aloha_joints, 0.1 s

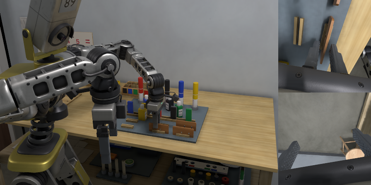R joints 9 110 13 120 118 -98 32, 301 -364 1127, 0 0 -100, 0 100 0, 110. L joints 86 49 -104 108 -98 75 43, 411 205 871, 0 0 -100, -30 -95 0, 22. Torso joints 424. Base. Camera 423 -987 1524, -7 92 -38, 100 6 -4
[1.501, 0.863, -1.816, 1.892, -1.710, 1.304, 0.749, 0.20, 0.161, 1.916, 0.221, 2.087, 2.064, -1.719, 0.565, 1.00, 0.424, 0.000, 0.000, 0.000]

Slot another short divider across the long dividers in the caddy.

[1.497, 0.863, -1.818, 1.890, -1.715, 1.299, 0.750, 0.20, 0.161, 1.916, 0.221, 2.087, 2.064, -1.719, 0.565, 1.00, 0.424, 0.000, 0.000, 0.000]
